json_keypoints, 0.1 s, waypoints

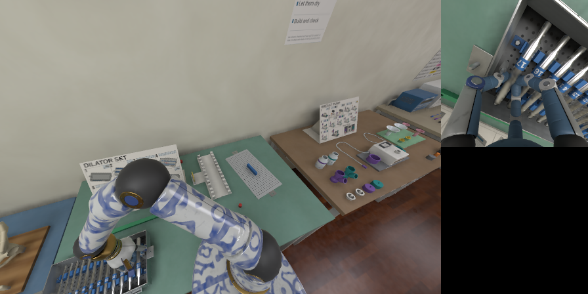R 247 403 31, 0 -11 -99, -2 99 -11, 9, tips 0 -19 147, 6 7 143, -5 7 143. Base. Camera 17 122 769, 67 -25 -70, -34 -94 0
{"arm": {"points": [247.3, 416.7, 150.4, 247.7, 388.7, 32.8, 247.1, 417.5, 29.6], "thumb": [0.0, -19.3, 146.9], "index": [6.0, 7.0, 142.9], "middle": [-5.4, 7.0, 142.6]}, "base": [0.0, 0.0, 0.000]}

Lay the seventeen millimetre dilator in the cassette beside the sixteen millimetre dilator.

{"arm": {"points": [245.0, 416.8, 148.2, 246.8, 377.9, 32.0, 245.3, 427.6, 26.1], "thumb": [0.0, -21.8, 146.4], "index": [21.7, 11.7, 147.1], "middle": [-21.7, 12.2, 146.9]}, "base": [0.5, 0.4, 0.000]}
